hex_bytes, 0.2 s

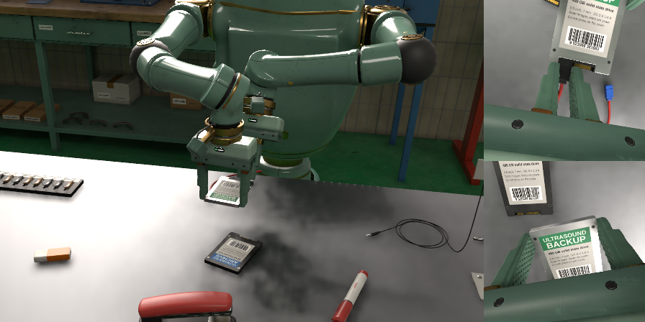R -24 511 841, -1 100 -2, -95 0 31, 69. L 22 510 930, -15 88 -46, -95 0 31, 13. Camera 595, 1 46 89, 100 -2 0

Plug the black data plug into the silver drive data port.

80080180080080080076C7DB8037E57F77CB80AFFF
